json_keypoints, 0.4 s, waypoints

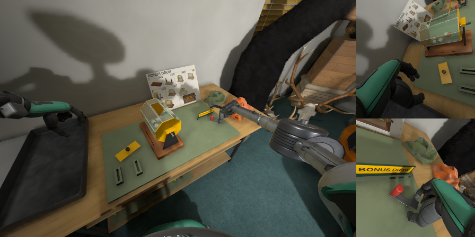R 655 -409 30, 0 0 -100, 90 -44 0, 22, tips 15 21 124, 15 72 125, 6 43 74, -10 40 66, -21 39 60. L 452 311 284, 0 0 -100, -88 48 0, 38, tips 15 -21 124, 23 -73 125, 6 -74 125, -10 -41 66, -21 -39 59. Base. Head -9 40. Camera 101 -14 605, 73 -12 -68, -16 -99 1
{"right": {"points": [654.8, -409.2, 150.4, 636.3, -399.7, 30.4, 673.7, -418.2, 30.4], "thumb": [15.0, 21.0, 124.4], "index": [15.1, 72.3, 125.4], "middle": [6.3, 43.3, 74.3], "ring": [-9.8, 40.3, 66.1], "little": [-21.2, 39.2, 59.5]}, "left": {"points": [452.0, 311.3, 404.3, 426.2, 325.0, 284.4, 476.8, 297.2, 284.2], "thumb": [15.2, -20.7, 124.1], "index": [23.5, -73.3, 125.0], "middle": [6.2, -73.5, 125.5], "ring": [-9.7, -40.6, 66.2], "little": [-21.4, -38.8, 59.5]}, "base": [0.0, 0.0, 0.000], "head": [-0.164, 0.705]}

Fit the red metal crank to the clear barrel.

{"right": {"points": [655.2, -409.4, 150.9, 640.4, -402.5, 30.9, 669.5, -416.5, 30.9], "thumb": [15.1, 28.1, 124.4], "index": [15.2, 65.3, 125.5], "middle": [6.3, 43.3, 74.4], "ring": [-9.9, 40.4, 65.4], "little": [-20.8, 39.1, 59.7]}, "left": {"points": [452.4, 311.4, 403.9, 427.0, 325.0, 283.9, 477.6, 297.6, 283.9], "thumb": [15.3, -20.5, 124.1], "index": [23.4, -72.6, 124.9], "middle": [6.2, -73.6, 125.5], "ring": [-9.8, -40.6, 65.7], "little": [-21.3, -38.8, 59.5]}, "base": [-0.3, 0.2, 0.001], "head": [-0.162, 0.705]}
